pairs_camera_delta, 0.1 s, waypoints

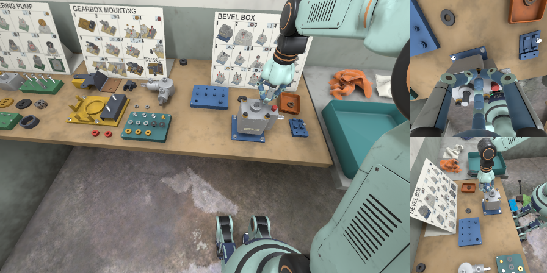R 217 -136 577, 0 53 85, 64 65 -41, 7, tips 0 -11 146, 10 6 146, -10 6 146. Camera 560, 0 -53 -85

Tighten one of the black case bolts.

position x=+0 y=+0 z=-1 rotation rx=+0.0 ry=-0.1 rz=-0.2 grip=-7 thumb thumb_x=+0 thumb_y=+13 thumb_z=-6 index index_x=-15 index_y=-8 index_z=-9 middle middle_x=+14 middle_y=-9 middle_z=-9
